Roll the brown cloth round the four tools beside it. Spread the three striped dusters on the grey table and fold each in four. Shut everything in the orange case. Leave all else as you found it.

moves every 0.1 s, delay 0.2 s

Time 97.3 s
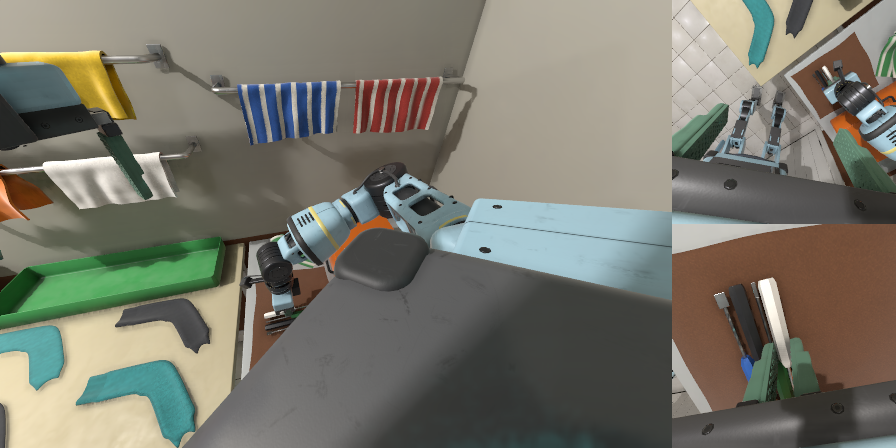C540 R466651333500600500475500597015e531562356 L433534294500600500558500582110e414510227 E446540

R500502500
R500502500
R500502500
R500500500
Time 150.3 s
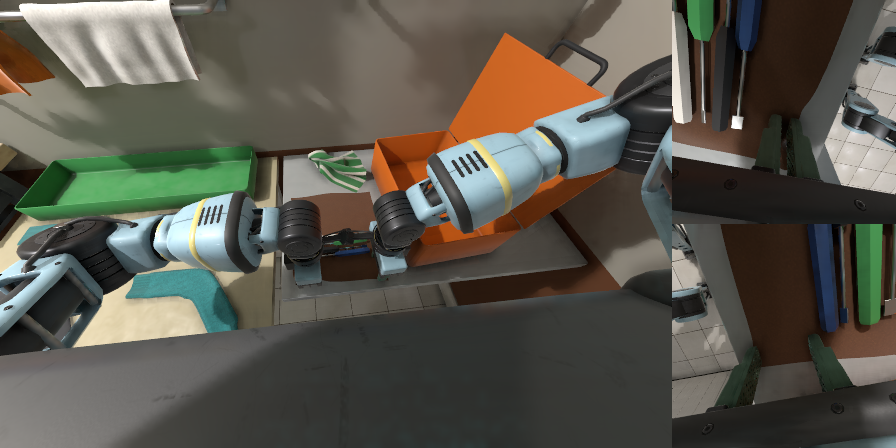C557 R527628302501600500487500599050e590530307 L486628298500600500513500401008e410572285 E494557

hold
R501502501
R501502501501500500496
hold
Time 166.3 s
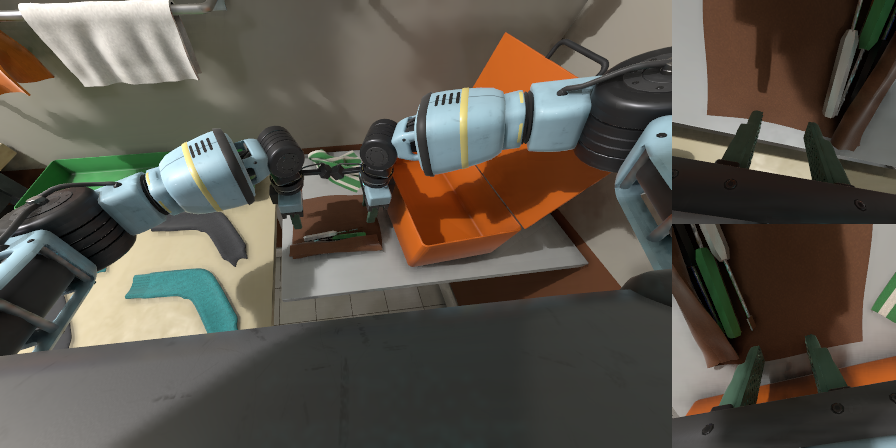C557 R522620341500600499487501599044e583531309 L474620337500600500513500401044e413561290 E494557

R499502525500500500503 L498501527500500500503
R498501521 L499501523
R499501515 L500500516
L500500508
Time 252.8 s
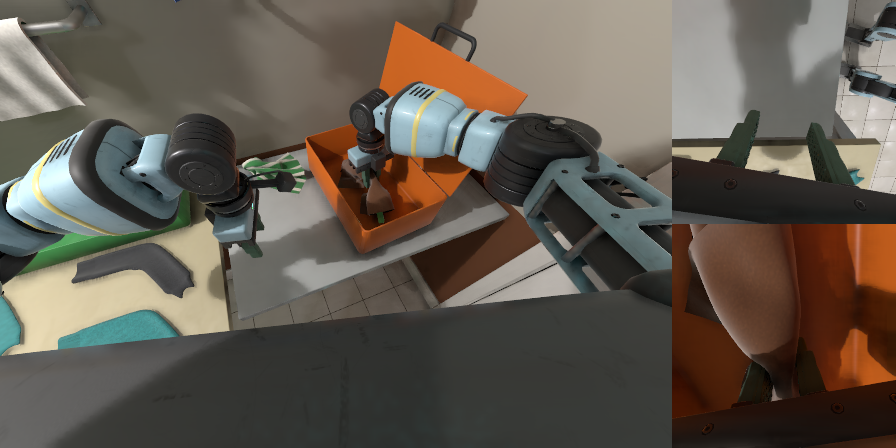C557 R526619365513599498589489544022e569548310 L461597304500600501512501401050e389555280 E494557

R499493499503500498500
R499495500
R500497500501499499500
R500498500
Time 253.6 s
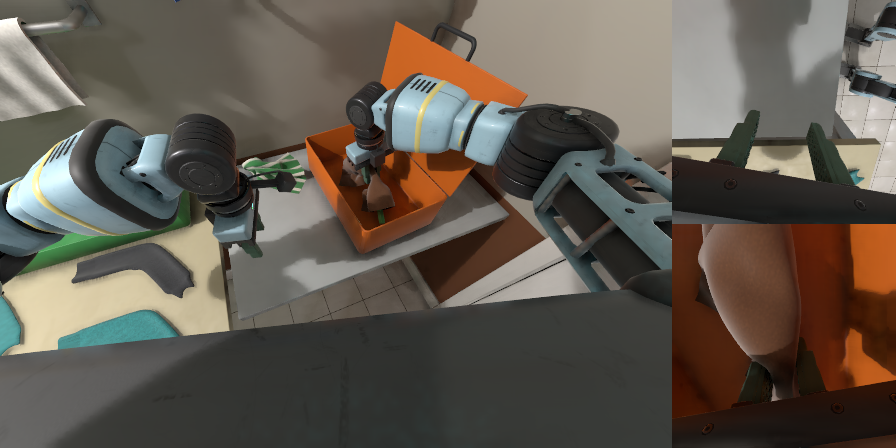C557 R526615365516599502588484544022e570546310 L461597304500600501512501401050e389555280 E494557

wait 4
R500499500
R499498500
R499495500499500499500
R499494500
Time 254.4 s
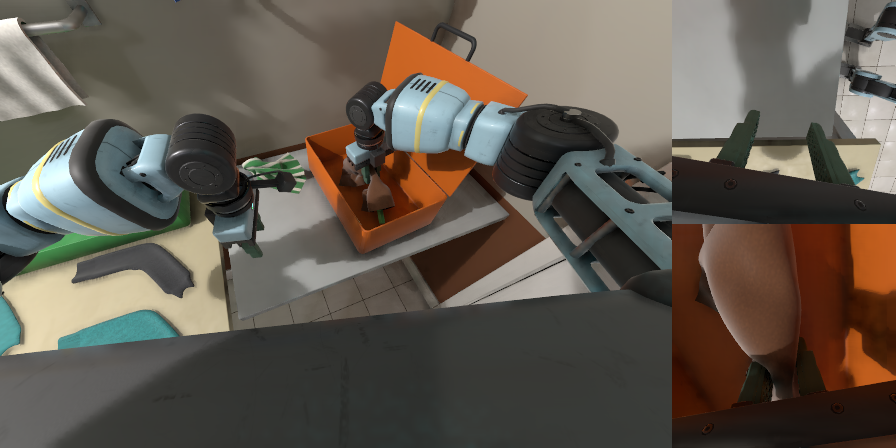C557 R526615365516599502588484544022e570546310 L461597304500600501512501401050e389555280 E494557

R499493500499500498500
R499493500498500498500
R498493500498500498500
R499493500499500498500
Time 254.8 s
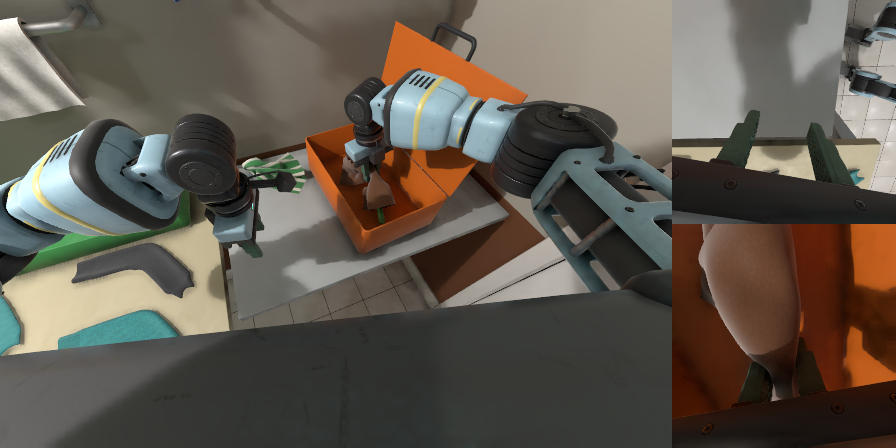C557 R526613365519598501588483544022e567545311 L461597304500600501512501401050e389555280 E494557

R499492500499500498500
R499492501498500498500
R499493500
R499494500499500499500
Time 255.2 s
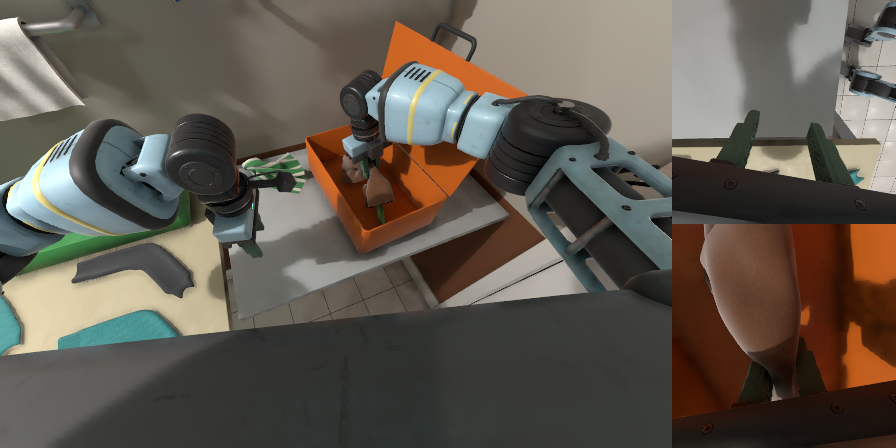C557 R525609365521598498588482545022e564544311 L461597304500600501512501401050e389555280 E494557

R499496500
R499497500499500499500
hold
hold
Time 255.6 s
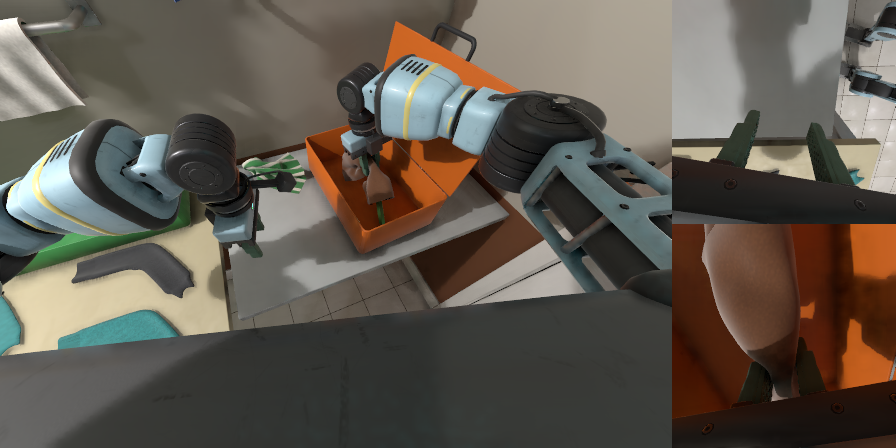C557 R525607366523597497587481545022e563543311 L461597304500600501512501401050e389555280 E494557

hold
hold
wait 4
R499500502501500500500
R498501503
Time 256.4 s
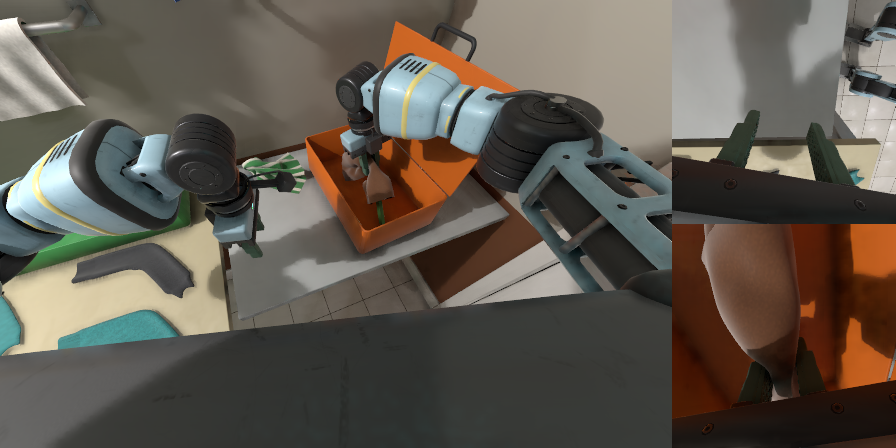C557 R525607366523597496587481545022e562543311 L461597304500600501512501401050e389555280 E494557

R497501506502500501500
R496502508503500501500
R495502509504500501500
R495502510504500501500
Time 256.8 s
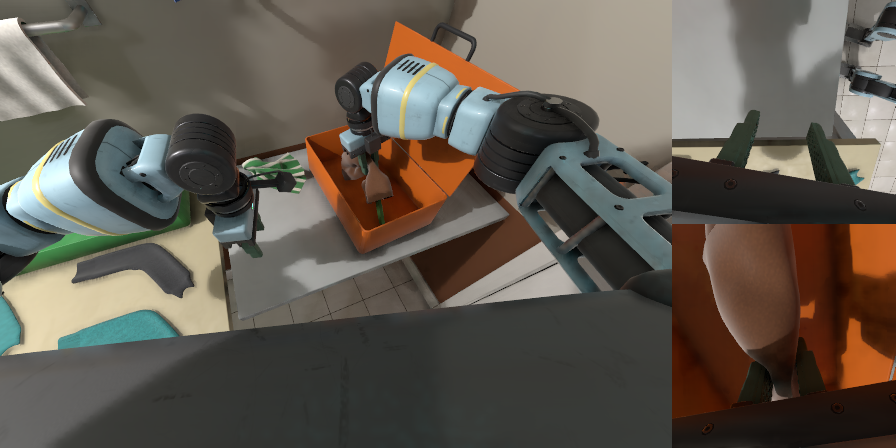C557 R524607368522597498587481544022e561543311 L461597304500600501512501401050e389555280 E494557

R495502511503500502500
R494502510503500502500
R495500509504500501500
R496496507503500501500
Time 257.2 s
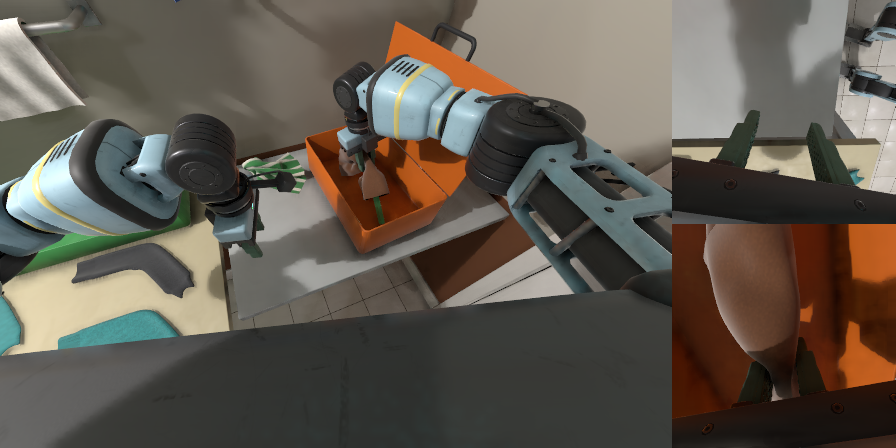C557 R522609372520598503588481544022e557544310 L461597304500600501512501401050e389555280 E494557

R497492504502500501500
R497489502
R498487501501500500500e499490501
R497487501e499489500
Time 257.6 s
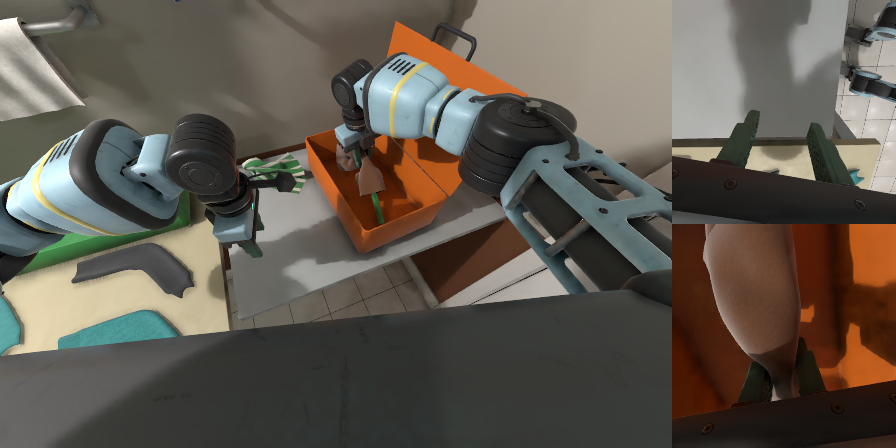C557 R520606374519598507588480543022e556543310 L461597304500600501512501401050e389555280 E494557

R498486501
R498488500500500500500
R498486501501500501500
R498486501
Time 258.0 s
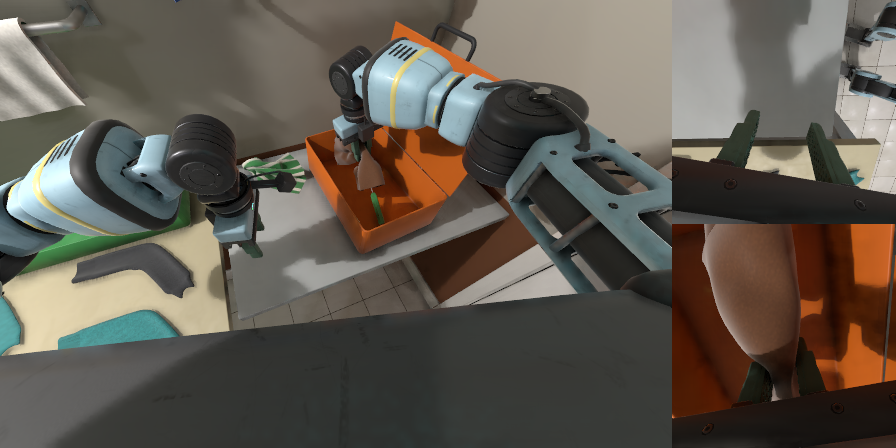C557 R519601375519598507588480543022e556539311 L461597304500600500512500401050e389555280 E494557

R498486500
R497487500
R497486500501500500500
R497484499501500499500
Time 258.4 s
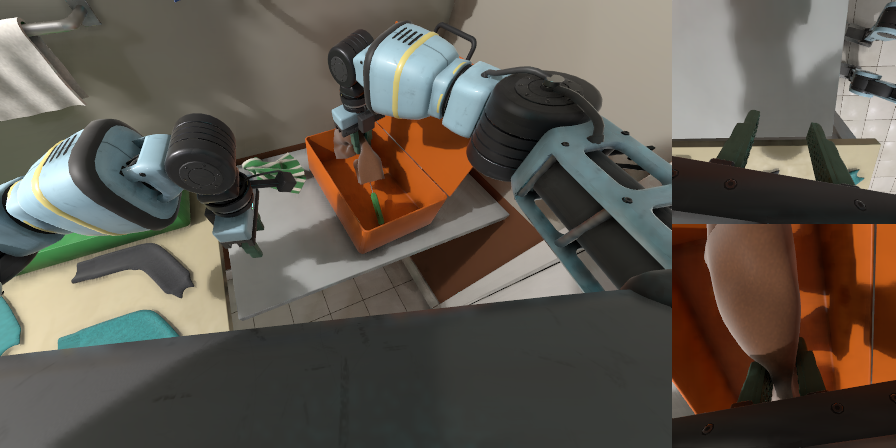C557 R518595375518598508588480542022e556536311 L461597304500600501512501401050e389555280 E494557

R496484497
R495484496501500499500
R495483497501500498500
R495483497501500498500
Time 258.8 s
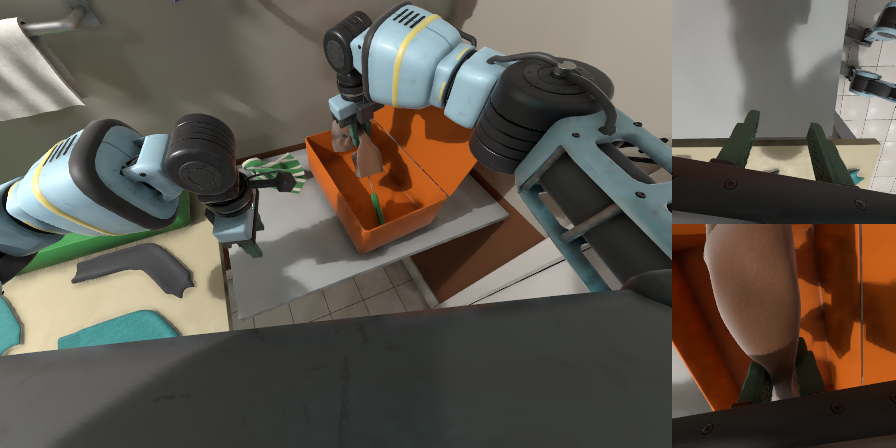C557 R516589374519598509588479542022e555533310 L461597304500600501512501401050e389555280 E494557

R494485496
R495485497501500499500
R497489498
R498493499500500499500
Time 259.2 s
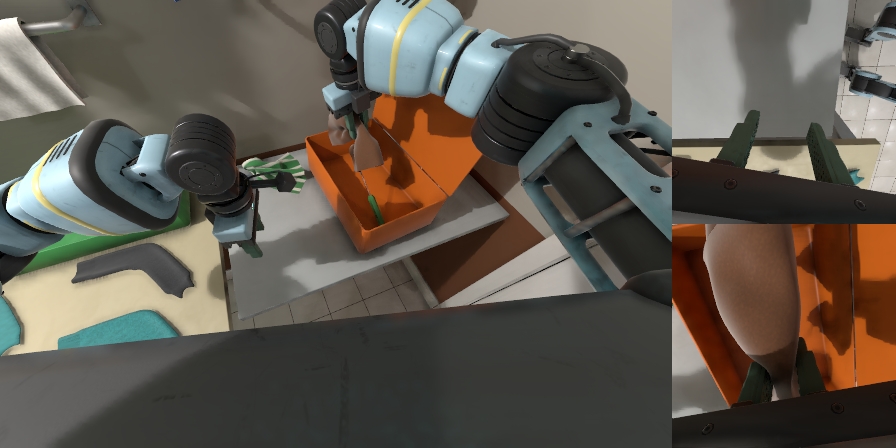C557 R514582373521597511588476542022e554529310 L461597304500600500512501401050e389555280 E494557

R499497499
hold
hold
hold
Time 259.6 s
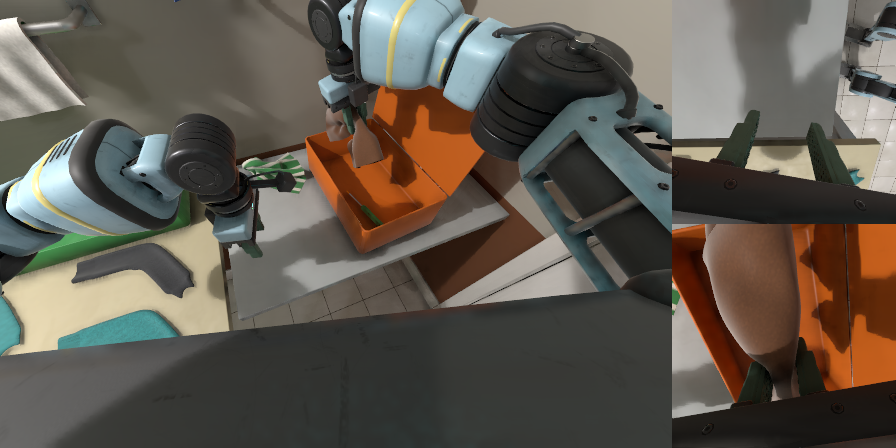C557 R514579372522597511587475542022e553528310 L461597304500600500512501401050e389555280 E494557

hold
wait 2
R498500498500498500500 L496499498500499500500
R495500495500495500500 L491499496500498500500
R491499491499492501500 L484498492500497500500
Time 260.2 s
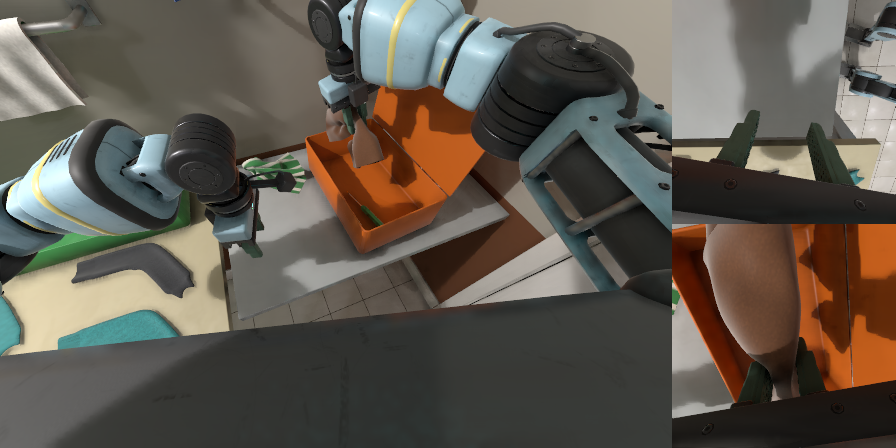C557 R514579372522597511587475542022e553528310 L461597304500600501513501401050e389555279 E494557

R488500488499489502500e507495501 L479496490500495500500
R486500487499487502500 L475495488500495500500
R486500485498486501500 L474496487500495500500
R485502484498486501500 L473496487499494500500
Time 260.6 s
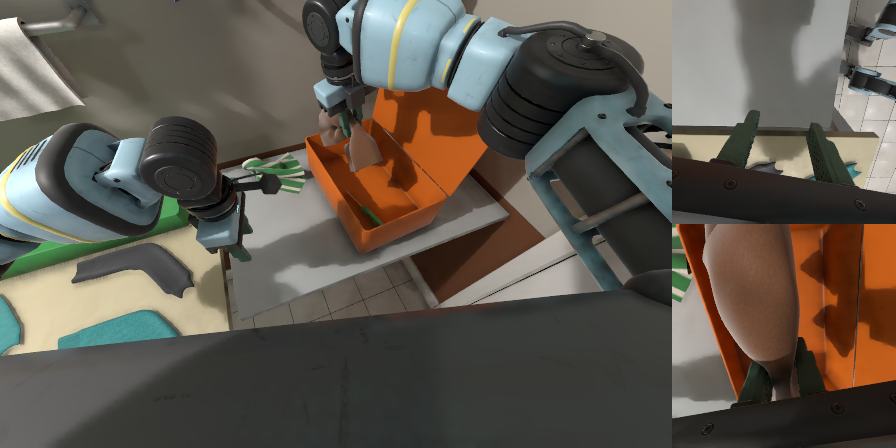C557 R509580368519597513581477554022e556527310 L453596300500600501518501402050e381554273 E494557

R485501485498486502500 L473495488499494500500
R486501485498486502500 L473495488500494500500
R486501485498487502500 L473495487500494500500
R485501484498486502500 L473496487500494500500
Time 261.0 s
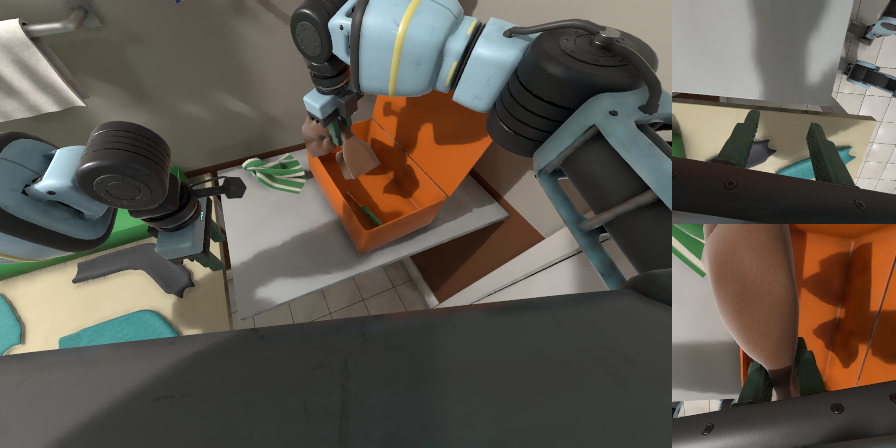C557 R503580361514598514568480570022e558528310 L442594295500600500526500404050e372552262 E494557

R485500484498486502500 L474496488500494500500
R485501484498486501500 L476496488499495500500
R485503483499486501500 L479496489499496500500
R485506481499486501500e501501500 L485497492500497500500
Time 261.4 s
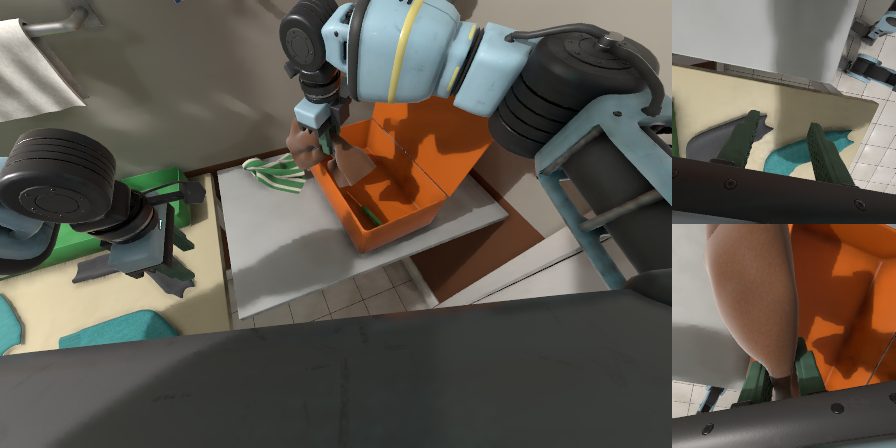C557 R497581354509599513553484583021e559528311 L430592289500600501535500406050e364548250 E494557

R486508480498486501500e500501500 L489498495
R487509480498486500500 L493499496
R487509479499486500500 L495499496
R486510479499486500500 L495500496
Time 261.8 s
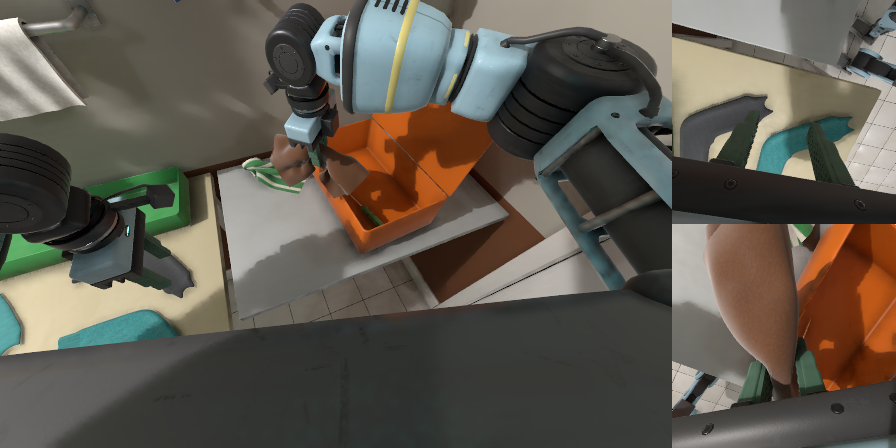C557 R490583346505599513534486593021e558529311 L424590286500600500538500408050e361546243 E494557

R486509479499486500500 L495500497
R486510478498486500500 L495499497
R486510478498486500500 L496499497
R486510478499486501500 L496499497
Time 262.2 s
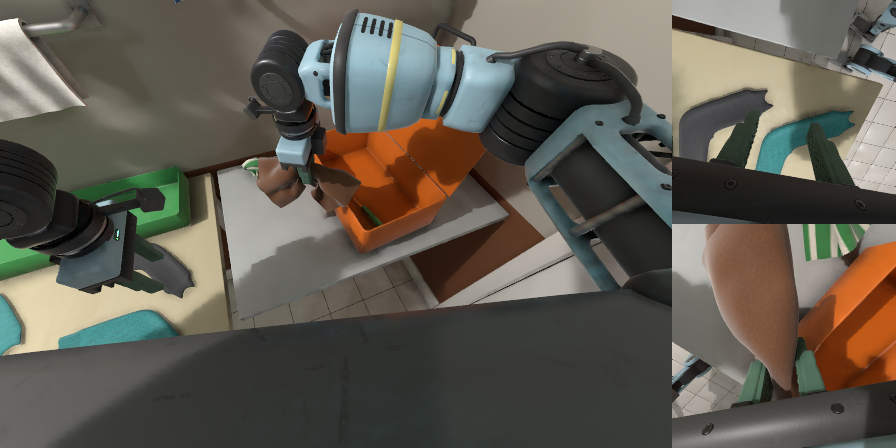C557 R485588337503599512514487598021e557532311 L422590285500600500538500408050e360545240 E494557

R486509478499486501500 L495499496
R487509479499486500500 L495499496
R486510479499486500500e491502499 L495500497
R486510479499486500500 L495500497
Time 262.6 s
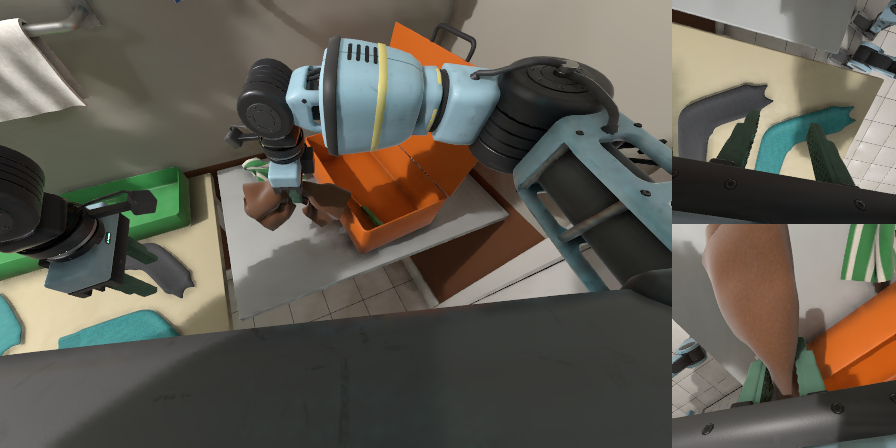C557 R479592327500599511493490599021e554535310 L420590283500600500538500408050e359544237 E494557

R487509478498486500500 L495499497
R488511479498487500500 L496499497
R489512481498489500500 L497500497
R491513484498492500500 L497500497
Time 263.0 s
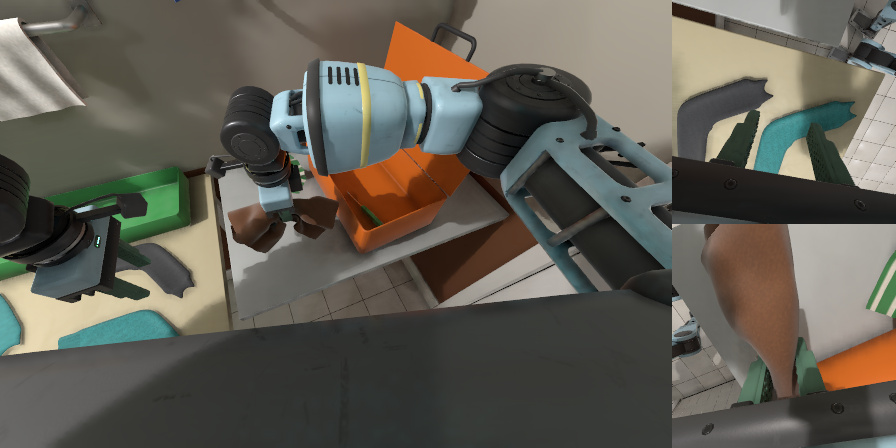C557 R473596318498600508472492596021e550537310 L418589282500600500538500408050e358543234 E494557

R494515487498495500500
R497517490498497499500
R499518491498499499500
R499518492498500499500
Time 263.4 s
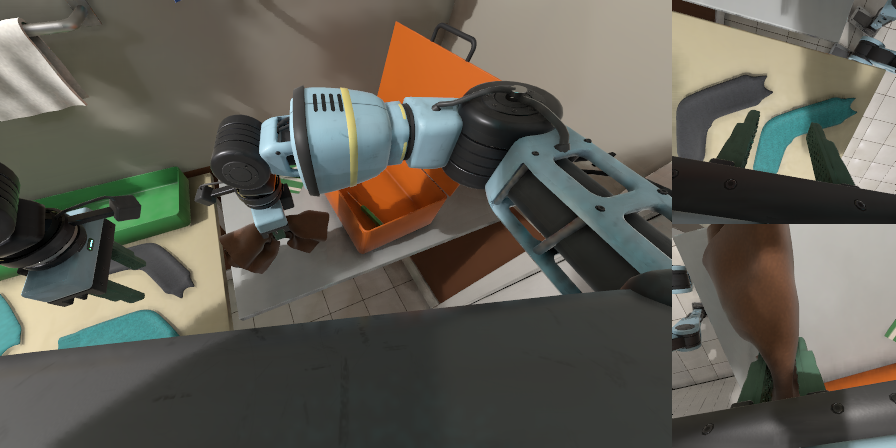C557 R470602311498600505462494592021e547541309 L417589281500600500538500408050e358543233 E494557

R499518492498500499500
R499518493498500499500
R499517494498500500500
R498515497498500500500e497505499
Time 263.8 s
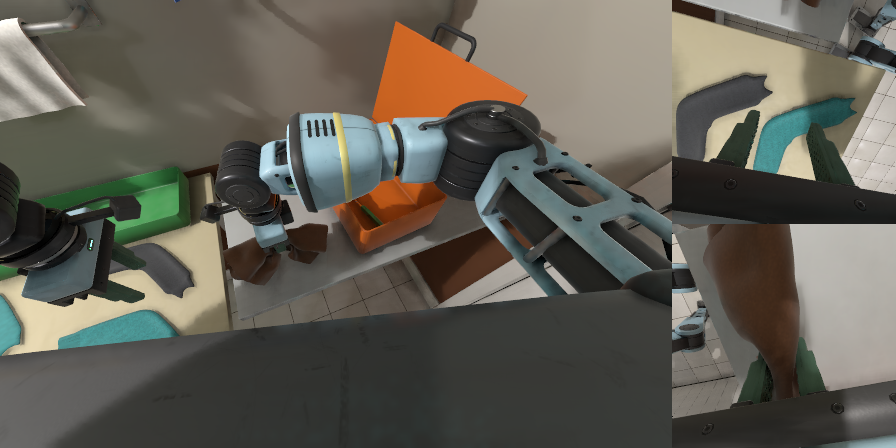C557 R469610307500600502461498592021e545546308 L417589281500600500538500408050e358543233 E494557

R498513500e496504499
R499510502
R499510503
R498510504
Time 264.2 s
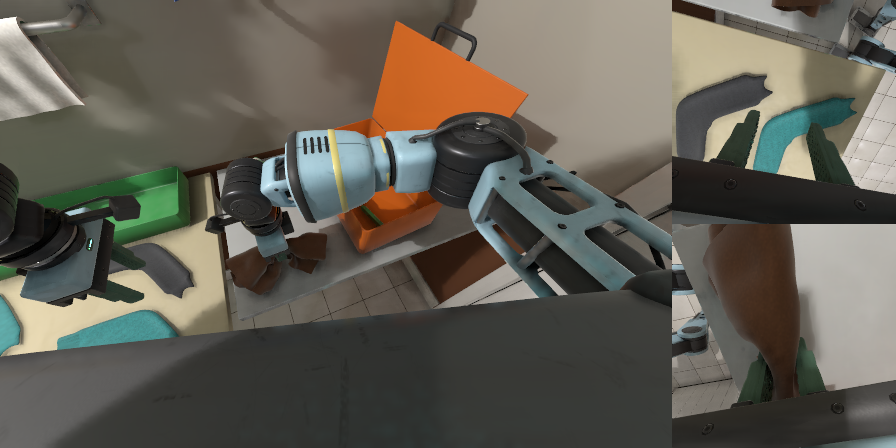C557 R469616306500600500461500592021e544548308 L417589281500600500538500408050e358543233 E494557

R498510504
R498509505
R498508505
R498507505
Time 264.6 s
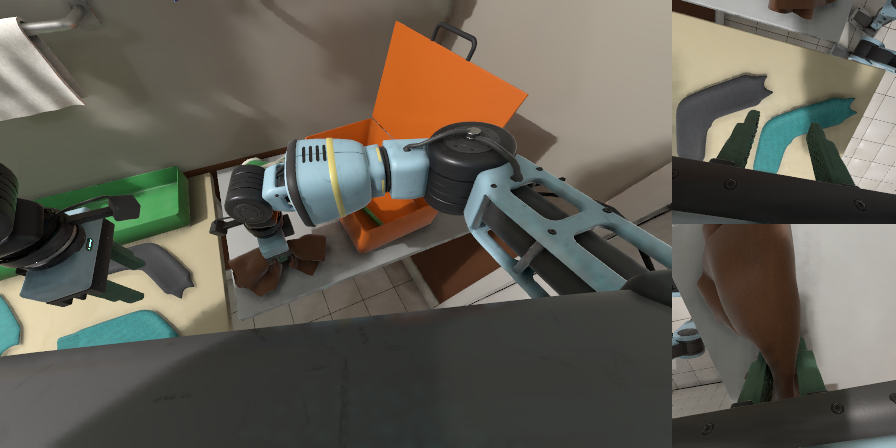C557 R468621308500600500461500592021e543551307 L417589281500600500538500408050e358543233 E494557

R498507505
R498506505
R498505505
R498504504
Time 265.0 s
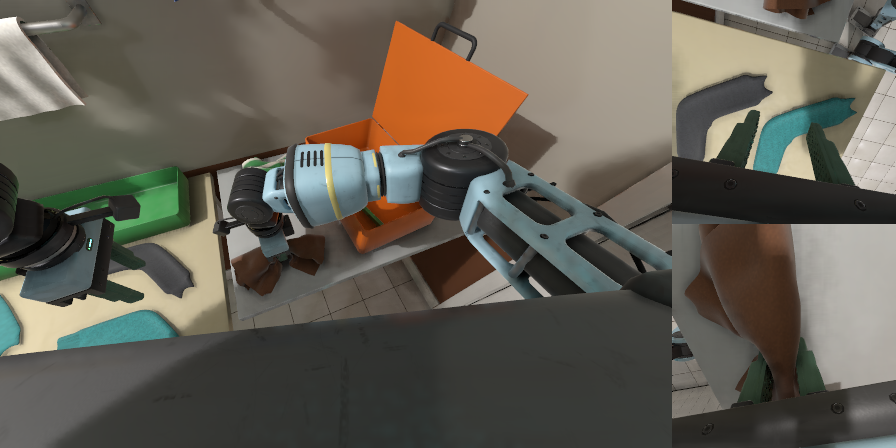C557 R467624310500600500461500592021e541553306 L417589281500600500538500408050e358543233 E494557

R499503502
hold
hold
hold
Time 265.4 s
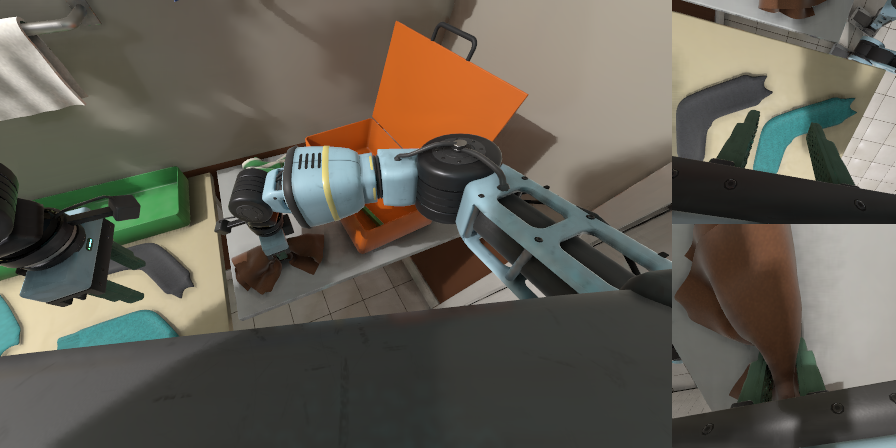C557 R466626312500600500461500592021e541553306 L417589281500600500538500408050e358543233 E494557

R500500501500500500490
hold
hold
R500500499
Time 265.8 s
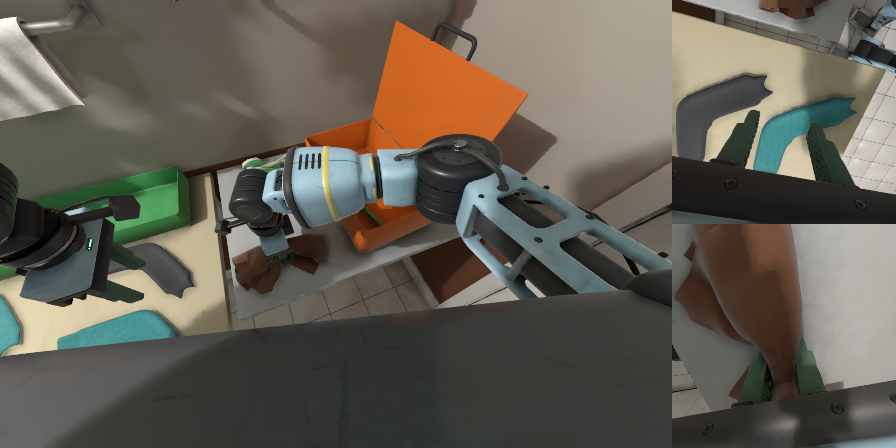C557 R466626312500600500461500592021e541553306 L417589281500600500538500408050e358543233 E494557

R500501499500500499510
R500501500500501499504
R500501500499501500519
R500500500
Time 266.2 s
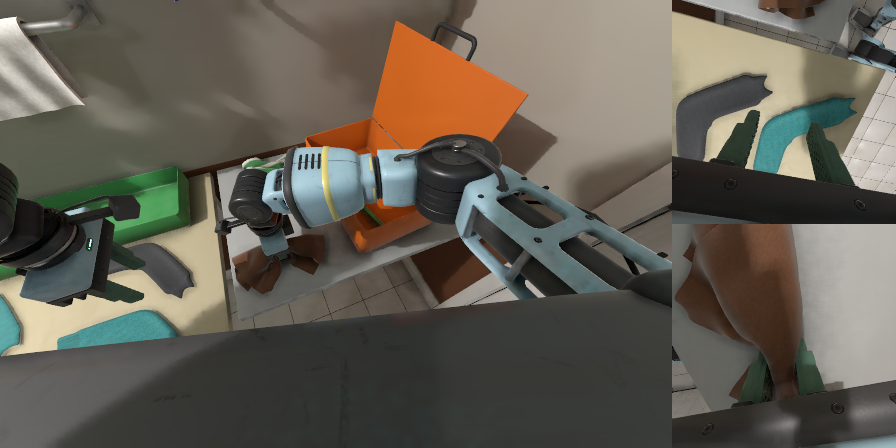C557 R466626312501600500461500592029e540554305 L417589281500600500538500408050e358543233 E494557

R501497500500500500522
R501491499
R501486499500500500507
R501484499
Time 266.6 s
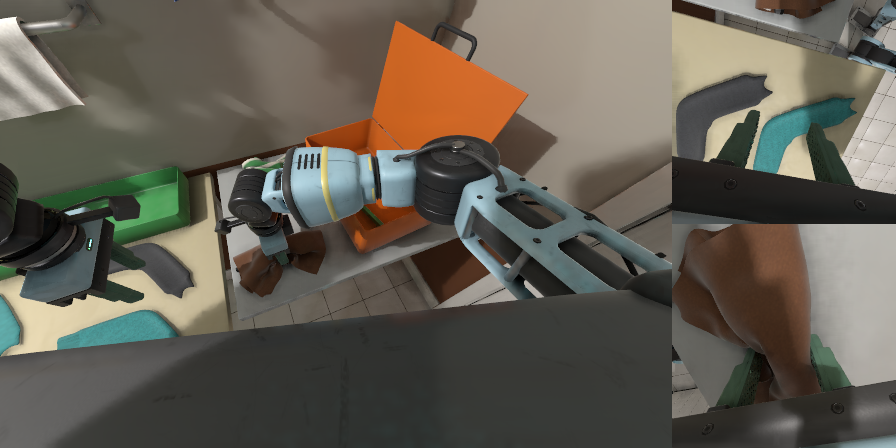C557 R467625312501600500462500593051e541553306 L417589281500600500538500408050e358543233 E494557

R504483500500502500500
R509484500500507500500e510488504
R513486501500511500500
R516487501500513500500 L500500500
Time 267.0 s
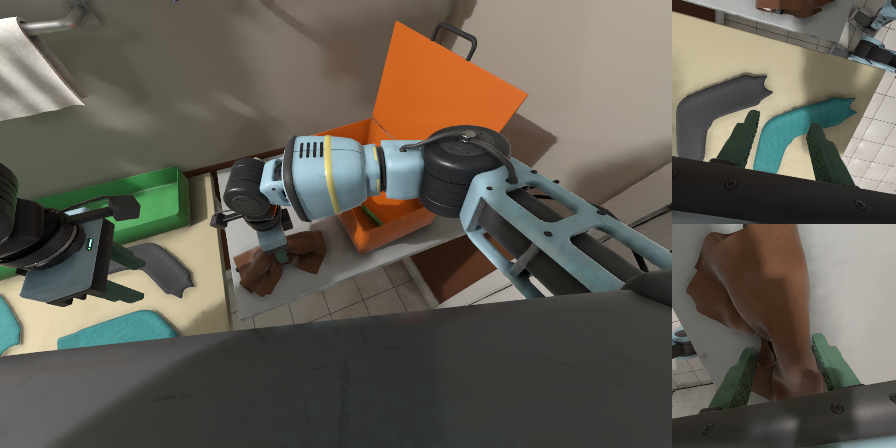C557 R468618311500600500465500594058e544549307 L417589281500600500538500408050e358543233 E494557

R519488501500515500497
R519487502500516500500
R519487502500516500497
R518487502500515500500
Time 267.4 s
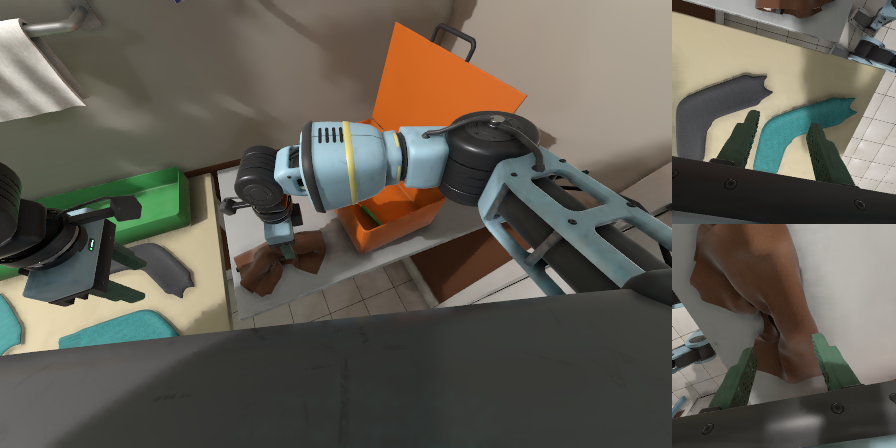C557 R475613312500600500485500599055e552546310 L417590281500600500538500408050e358543233 E494557

R518488502500515500500
R518488501500515499500e518491502
R516490501500513499497e515491502
R512492501500510500500
